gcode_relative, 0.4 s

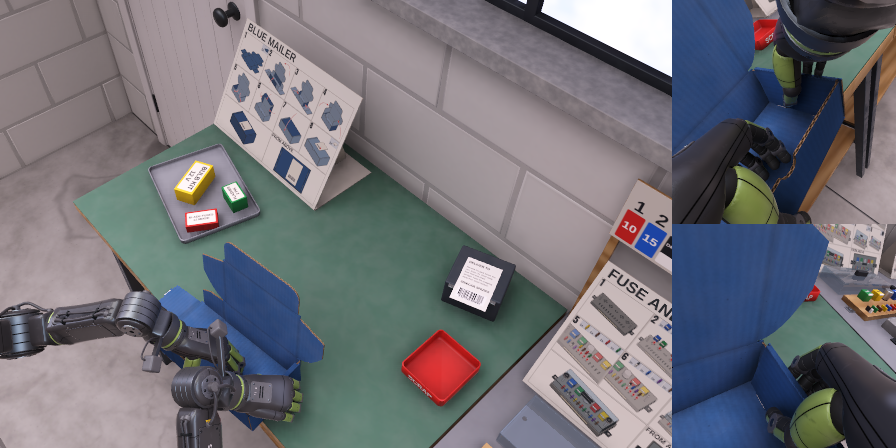R 504 -84 878, 25 19 -95, 71 -70 4, 11, tips 19 36 121, 22 67 125, 4 57 121, -13 65 122, -28 67 109. L 428 16 870, -15 -22 -96, -87 49 2, 53, tips 16 -10 124, 21 -78 125, 4 -79 124, -12 -71 120, -28 -76 109. Base. Camera 236 -541 2012, 43 47 -77, 74 -67 0

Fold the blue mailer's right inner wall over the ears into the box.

T1 G91 G1 X-2.1 Y-2.0 Z0.0 A0.0 B0.0 C0.0 S0.0
T1 M100 (thumb) -0.9 6.0 -3.6
T1 M100 (index) -0.4 -5.8 -2.2
T1 M100 (middle) 0.5 -5.2 -0.2
T1 M100 (ring) 0.0 -4.6 0.1
T1 M100 (little) -0.1 -5.7 0.1
T2 G91 G1 X0.2 Y-0.3 Z-0.1 A0.0 B0.0 C0.0 S52.8
